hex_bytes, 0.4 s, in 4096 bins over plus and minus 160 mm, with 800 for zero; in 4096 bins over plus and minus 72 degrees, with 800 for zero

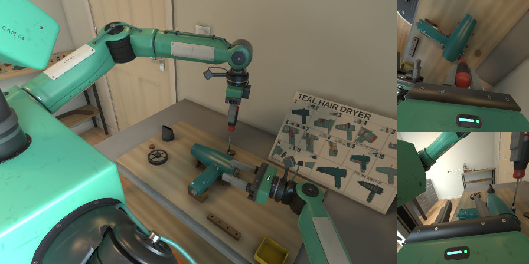R 104 475 472, -87 0 49, 49 1 87, 56. L 123 401 658, 0 100 -1, 27 1 96, 29. Base. Camera 651, 1 58 81, 100 -2 0

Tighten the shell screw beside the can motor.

8008008008008008007D07DF7ED8057FC7EC281FFC800800800
